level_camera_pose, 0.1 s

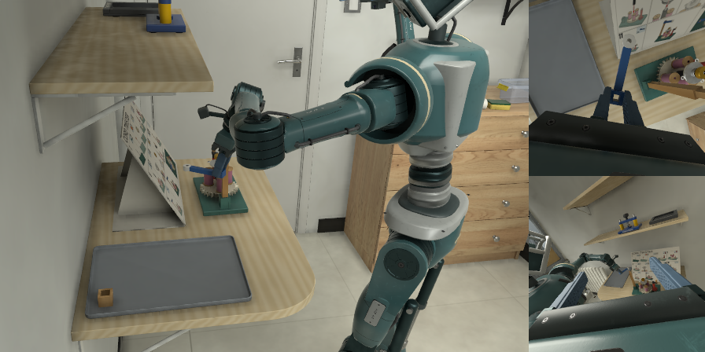R 286 157 1608, -76 7 -65, -64 12 76, 110. L -89 541 1169, -31 95 11, 33 0 94, 21. Base. Camera 729, 2 43 90, 100 -4 0
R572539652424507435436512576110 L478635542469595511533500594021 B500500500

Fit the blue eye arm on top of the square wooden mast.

L478632546472595516549500587000
